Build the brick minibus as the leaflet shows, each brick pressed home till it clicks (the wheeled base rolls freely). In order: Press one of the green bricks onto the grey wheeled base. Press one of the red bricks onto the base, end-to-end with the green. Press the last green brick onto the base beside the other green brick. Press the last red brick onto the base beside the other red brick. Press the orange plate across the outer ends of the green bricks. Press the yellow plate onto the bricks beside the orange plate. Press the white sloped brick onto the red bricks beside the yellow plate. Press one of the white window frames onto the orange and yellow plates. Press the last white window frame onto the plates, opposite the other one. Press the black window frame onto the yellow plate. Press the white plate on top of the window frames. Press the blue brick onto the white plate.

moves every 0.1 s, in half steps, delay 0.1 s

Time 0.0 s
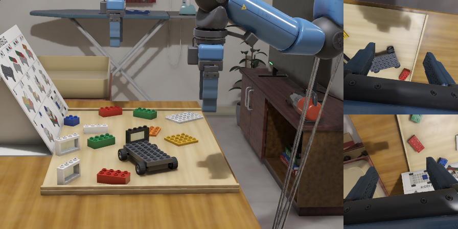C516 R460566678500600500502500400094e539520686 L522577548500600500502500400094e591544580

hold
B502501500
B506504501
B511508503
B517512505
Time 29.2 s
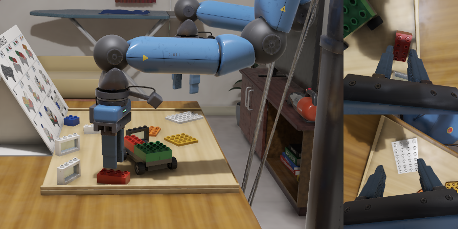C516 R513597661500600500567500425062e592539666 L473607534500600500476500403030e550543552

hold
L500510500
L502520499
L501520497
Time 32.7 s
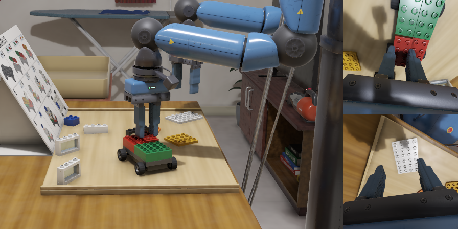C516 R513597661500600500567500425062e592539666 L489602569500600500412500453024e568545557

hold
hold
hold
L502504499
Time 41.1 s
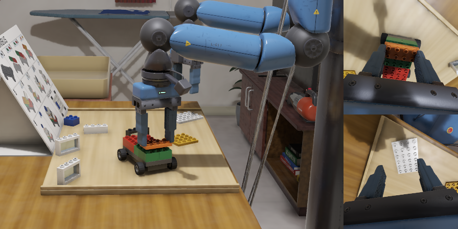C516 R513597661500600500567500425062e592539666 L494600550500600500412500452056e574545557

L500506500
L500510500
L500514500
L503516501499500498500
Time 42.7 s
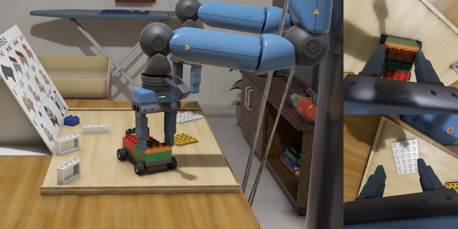C516 R513597661500600500567500425062e592539666 L494602550500600500412500452056e573545557

hold
hold
hold
hold
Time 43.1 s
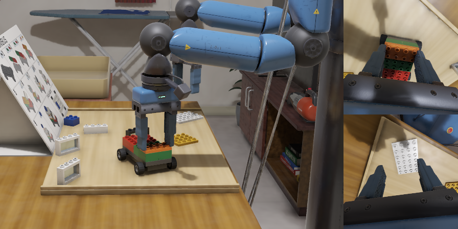C516 R513597661500600500567500426062e592539666 L494602550500600500412500452056e573545557

hold
hold
L504512499501500497500
L502500499500500500510
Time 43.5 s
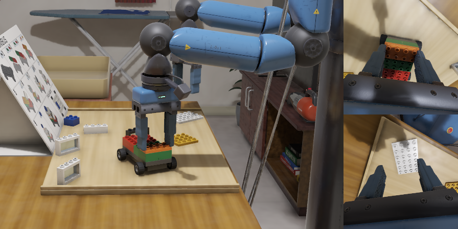C516 R513597661500600500567500425062e592539666 L494602550500600500412500452056e573545557

L500498500
hold
hold
hold
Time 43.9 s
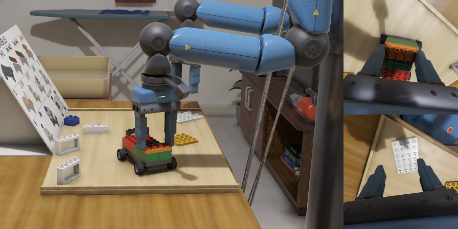C516 R512597661500600500567500426062e592540666 L494602550500600500412500452066e574545557

hold
L500498500
L499494498
L501490502
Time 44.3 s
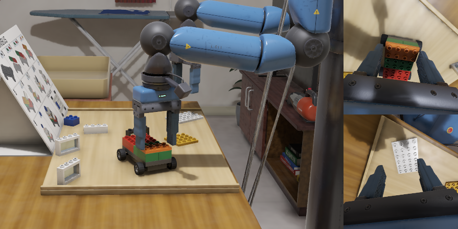C516 R513597661500600500567500425062e592539666 L495602550500600500412500452066e574545557

L506486515
L509486531500498500496
L513488546500496500500
L517492562500496500500
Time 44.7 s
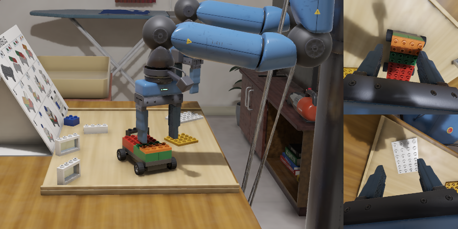C516 R513597661500600500567500425062e592539666 L496599555500600500413500451066e575545557

L519498578502494499500
L524504592502492499500
L526512599502492499500
L526518599502494499500
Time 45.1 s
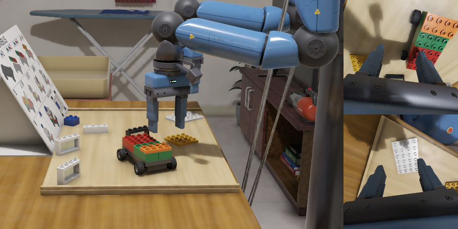C516 R513597661500600500567500425062e592539666 L501599573500600499415500447062e578545555

L526524599502494499500
L524528598503492501500
L522530586502492499500
L518532570502494499500
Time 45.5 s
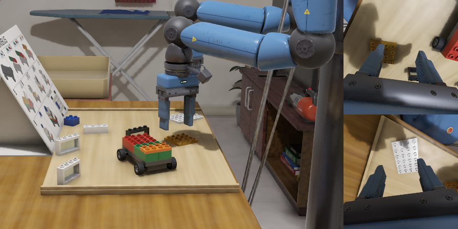C516 R513597661500600500567500425062e592539666 L507604594500600499418500443062e576545553

L513530553
L510526537502498499500
L503514520
hold
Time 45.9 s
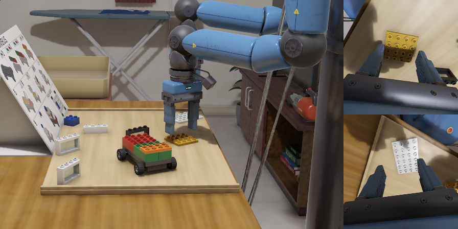C516 R513597661500600500567500426062e592539666 L509610604500600500420500440062e572545555

hold
hold
L501512497
L501522497
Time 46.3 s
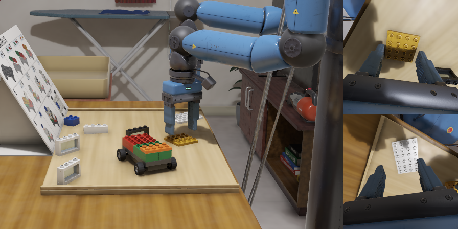C516 R513597661500600500567500426062e592539666 L509611605500600500420500440062e572545555

L499522498500502500500
L500516500500502500483
L500510500
hold
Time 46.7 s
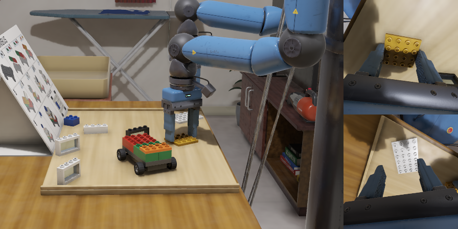C516 R513597661500600500567500425062e592539666 L509615604500600500419500441062e571545555

hold
hold
hold
L494482485
L486462469500502500500
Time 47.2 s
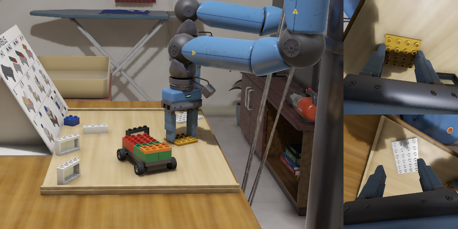C516 R513597661500600500567500425062e592539666 L509615604500600500419500441056e571545556

L478450453500504500500
L472446438498506501500
L464446420498508501500
L458452405498508501500
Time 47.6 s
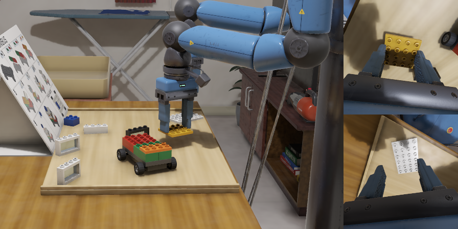C516 R513597661500600500567500426062e592539666 L505605594500600500417500444056e574545554

L456464399498508501500
L455478402498508501500
L460492415498508501500
L467504429498506501500
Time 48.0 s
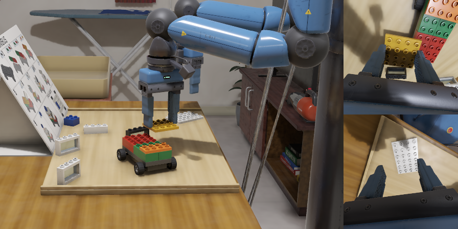C516 R513597661500600500567500425062e592539666 L495597573500600501414500449056e573545556

L476510447497504499500
L482510464498504501500
L490506480
L497502493500500500500
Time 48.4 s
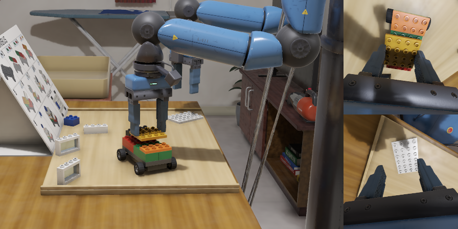C516 R512597661500600500567500425062e592539666 L489598561500600500412500452056e569545557

hold
L501500502
hold
hold
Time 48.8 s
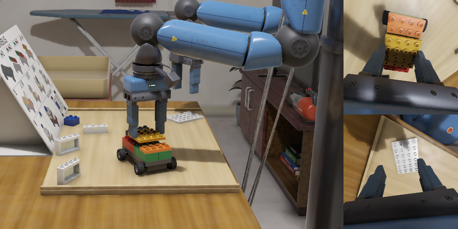C516 R513597661500600500567500425062e592539666 L489598560500600500412500452056e569545557

L500508500
L500516500
L501518502
L501516502
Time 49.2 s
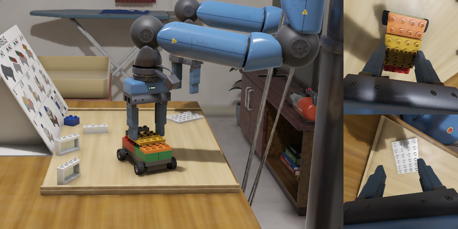C516 R513597661500600500567500426062e592539666 L489600560500600500412500452056e569545557

L502520499499500498500
L504530499
L506538498499500496500
L507544497
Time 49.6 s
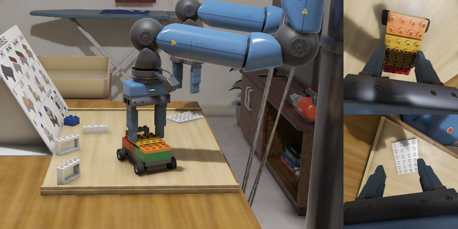C516 R513597661500600500567500425062e592539666 L489601561500600500412500452056e568545557

L507546495
L509546495
hold
hold
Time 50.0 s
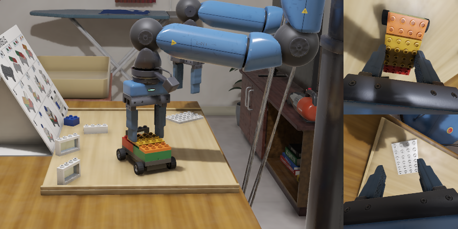C516 R513597662500600500567500425062e592539666 L489601561500600500412500452056e567545557

L505526496499500498500
L503508497500500500500
L501498497
L500492500
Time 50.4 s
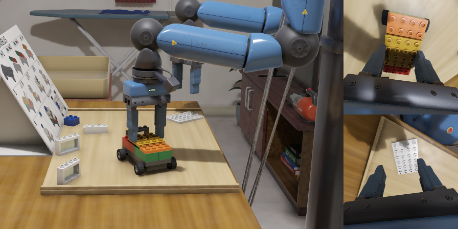C516 R513597661500600500567500425062e592540666 L489601560500600500412500452056e568545557

hold
hold
hold
hold
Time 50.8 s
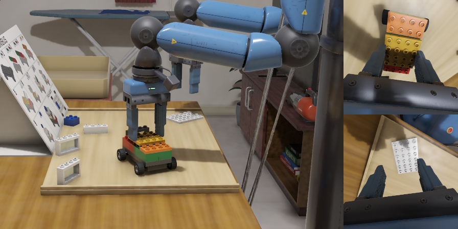C516 R513596661500600500567500425062e592540666 L489600560500600500412500452056e568545557

L499500498
hold
hold
L500502500
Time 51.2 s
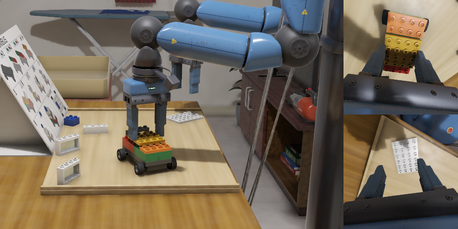C516 R512597661500600500567500426062e592539666 L489600560500600500412500452056e569545557

hold
hold
hold
hold
L500502500
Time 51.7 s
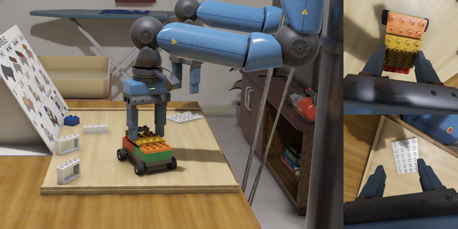C516 R513597661500600500567500425062e592539666 L489600560500600500412500452056e568545557

L502504499
L502508499
L500512500
L500508500
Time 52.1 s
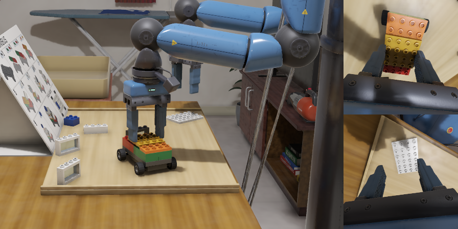C516 R513597661500600500567500426062e592539666 L489601560500600500412500452056e569545557

hold
hold
hold
L502518499499500498500
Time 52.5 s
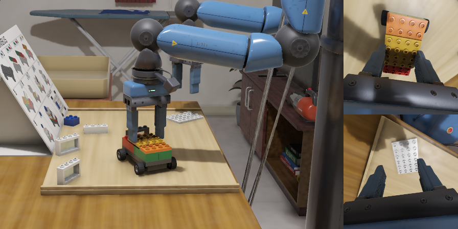C516 R513597661500600500567500425062e592539666 L489601560500600500412500452056e568545557

L504528499500500496500
L506536498
L506540498
L507538497
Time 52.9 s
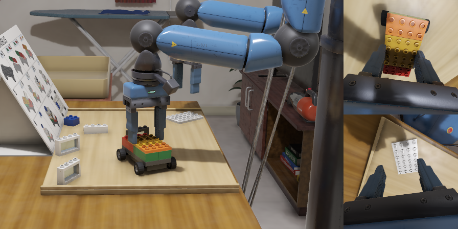C516 R513597661500600500567500426062e592539666 L489602560500600500412500452056e568545557

hold
hold
hold
L505518496
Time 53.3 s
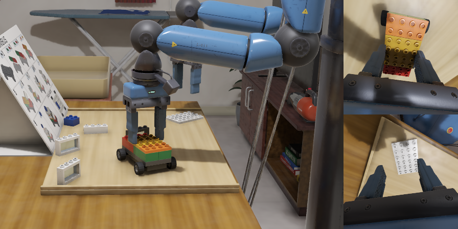C516 R513597661500600500567500425062e592539666 L489602560500600500412500452056e568545557

L501502497499500498510
L500498500500500500500
hold
hold
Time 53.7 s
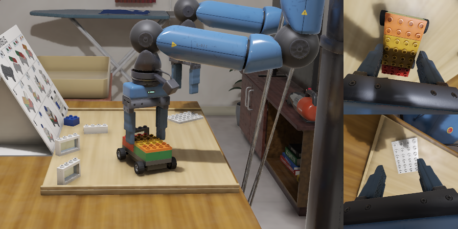C516 R512597661501600500567500426062e592540666 L488602560500600500412500452066e569545557

L501496504
L492488514500502500500
L482480526500504500496
L472480540500506500500
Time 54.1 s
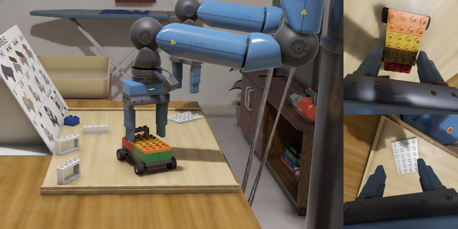C516 R513596661500600500567500425062e592539666 L488600562500600500412500453066e568545557

L465484554500506500500
L456492570500508500500
L447500582500510500500
L445508587500512500500
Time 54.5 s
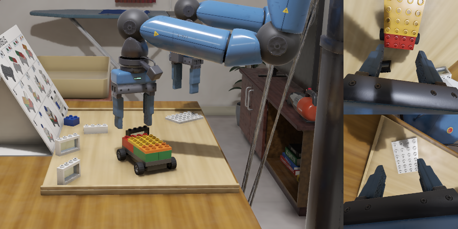C516 R513597661500600500567500425062e592539666 L479598576500600499409500459062e559544559

L445512587502512499500
L445516587502512499500
L445518587500512500500
L445518587501510502500
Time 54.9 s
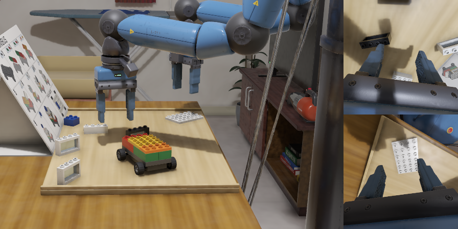C516 R512597661500600500567500425062e592539666 L467601595501600499406500467062e543541566

L446518584503510501500
L453518573503510501500
L461516562501508502500
L472514545500506500500
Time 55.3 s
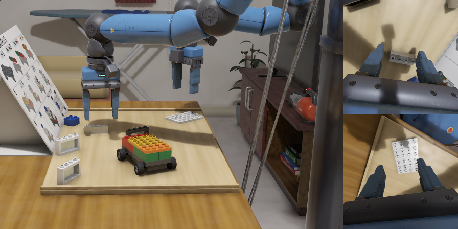C516 R512597661500600500567500425062e592539666 L456605613500600500403500475062e527532577

L480510531
L489506517503502501500
hold
hold
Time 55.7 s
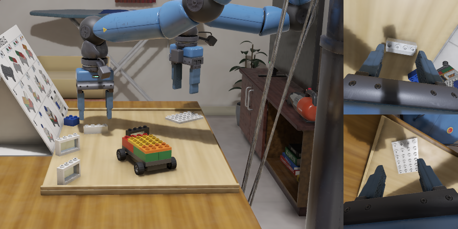C516 R512597661500600500567500426062e592539666 L452607619500600500403500477062e520525583

hold
L499512498
L499524498
L500522500
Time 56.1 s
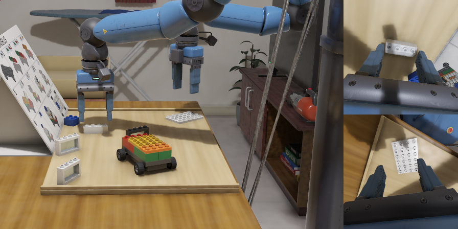C516 R513597661500600500567500425062e592539666 L452609618500600500403500477062e519525583

L500516500500500500483
L500508500
hold
hold
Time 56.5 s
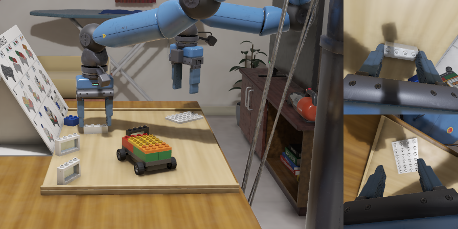C516 R513597661500600500567500425062e592539666 L452612619500600500403500477062e518524584

hold
hold
hold
hold
L508484488500498500500
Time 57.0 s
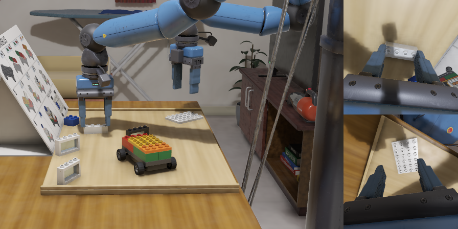C516 R513597661500600500567500425062e592539666 L452612619500600500403500477056e518524584

L517468472500496500500
L527458458500494500500
L537456444500492500500
L547458427500488500500
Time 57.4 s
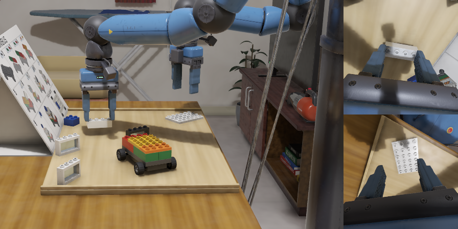C516 R512597661500600500567500426062e592539666 L456605612500600500404500474056e526531578

L556464417499486498500
L557470412499486498500
L556474411498486501500
L559480412498486501500
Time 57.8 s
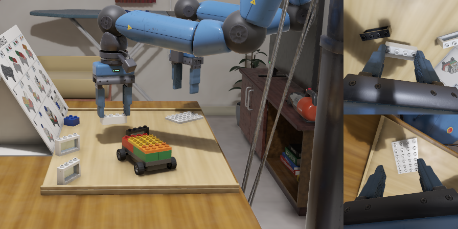C516 R513597661500600500567500425062e592539666 L468597593500600501407500464056e542540567

L558484414499486498500
L550490423499488498500
L540496436500490500500
L529504453498492501500
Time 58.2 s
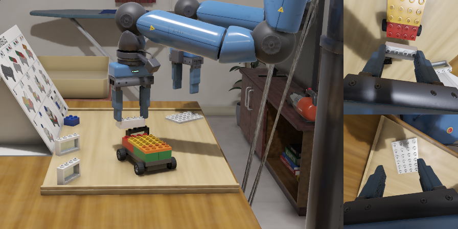C516 R513597661500600500567500425062e592539666 L480594576500600501411500455056e556544560

L520508469
L511504483499498498500
hold
L500500500
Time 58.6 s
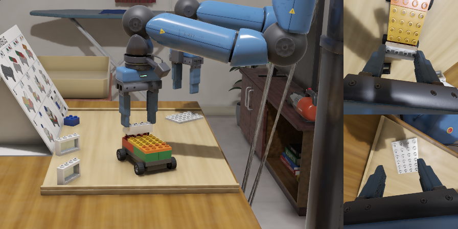C516 R513597661500600500567500425062e592539666 L484595570500600500412500452056e562545558

hold
hold
L500506500
L498514501
L498518501
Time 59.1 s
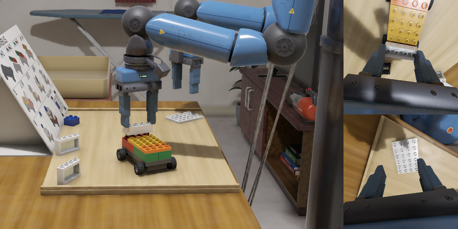C516 R513597661500600500567500425062e592539666 L484596570500600500412500452056e562545558

L500518500
L502518499497500499500
L504526499496500495500
L504534499496500495500
